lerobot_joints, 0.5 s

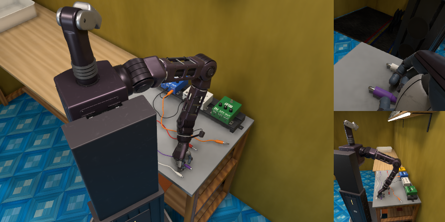R joints 24 75 -120 102 -74 25 72, -51 -314 9, -40 -15 -91, -37 93 0, 12, tips 14 22 91, 14 57 92, 5 36 63, -8 34 56, -18 33 50. Torso joints 800. Base. Camera -618 124 1136, 59 -34 -73, -50 -87 0
{"j1.pos": 23.9, "j2.pos": 75.3, "j3.pos": -120.0, "j4.pos": 102.3, "j5.pos": -73.7, "j6.pos": 25.3, "j7.pos": 72.3, "grip.pos": 15, "thumb_x.pos": 14.3, "thumb_y.pos": 22.0, "thumb_z.pos": 90.6, "index_x.pos": 14.2, "index_y.pos": 56.8, "index_z.pos": 91.6, "middle_x.pos": 5.2, "middle_y.pos": 36.2, "middle_z.pos": 62.6, "ring_x.pos": -8.4, "ring_y.pos": 33.8, "ring_z.pos": 56.0, "little_x.pos": -18.2, "little_y.pos": 32.7, "little_z.pos": 50.5, "t1.pos": 800.1, "forward.pos": 0.0, "left.pos": 0.0, "turn_left.pos": 0.0}

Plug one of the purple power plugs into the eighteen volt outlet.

{"j1.pos": 22.0, "j2.pos": 73.4, "j3.pos": -118.9, "j4.pos": 99.3, "j5.pos": -70.3, "j6.pos": 24.5, "j7.pos": 69.0, "grip.pos": 14, "thumb_x.pos": 14.4, "thumb_y.pos": 24.5, "thumb_z.pos": 90.5, "index_x.pos": 14.5, "index_y.pos": 54.3, "index_z.pos": 91.5, "middle_x.pos": 5.1, "middle_y.pos": 36.3, "middle_z.pos": 62.8, "ring_x.pos": -8.4, "ring_y.pos": 33.8, "ring_z.pos": 56.1, "little_x.pos": -18.0, "little_y.pos": 32.7, "little_z.pos": 50.5, "t1.pos": 800.0, "forward.pos": 0.0, "left.pos": -0.1, "turn_left.pos": 0.0}
